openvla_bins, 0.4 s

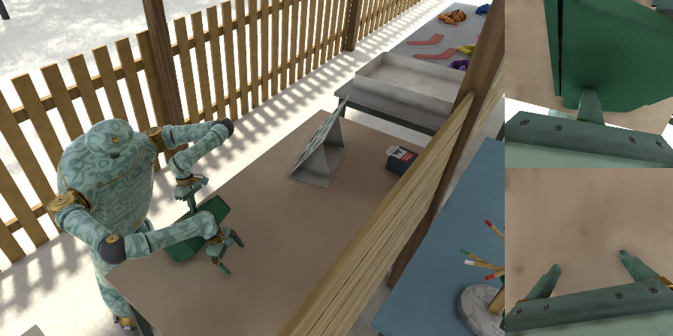R -68 334 1370, 49 70 53, -40 71 -57, 108. L -238 168 1482, 16 90 42, -51 43 -74, 0. Base. Camera 1178, -3 -76 -65

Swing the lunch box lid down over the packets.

128 128 128 128 128 128 250 127 114 118 122 131 122 12 129 128 128
